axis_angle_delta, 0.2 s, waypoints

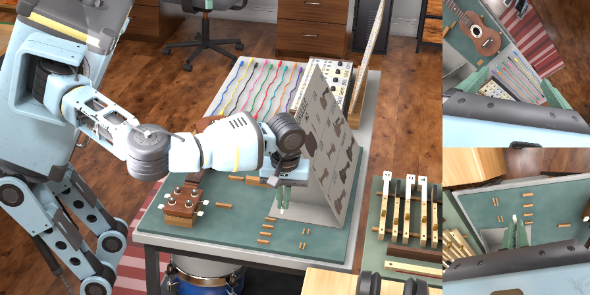R 599 -356 918, 2 14 -99, -100 10 -1, 5. L 366 282 1210, 0 0 -100, -42 91 0, 110. Base. Camera 494 -1782 1878, -3 87 -49, 100 4 1

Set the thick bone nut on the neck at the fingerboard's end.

right position: -2.7 0.6 0.0; rotation: -0.01 0.02 1.00 24.0; gripper: 0.0
left position: 0.0 0.0 0.0
base: 0.0 0.0 0.0
